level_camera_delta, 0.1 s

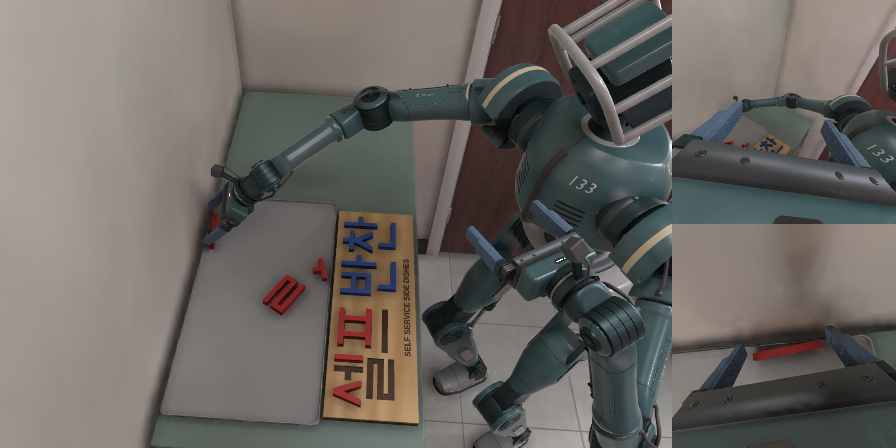R -286 1098 943, -69 72 -4, -4 1 100, 110. L 268 656 568, -45 7 89, 89 0 45, 110. Base. Camera 1946, 2 76 65, 100 -2 0

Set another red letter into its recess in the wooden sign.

R500504500 L500500500 B500500500
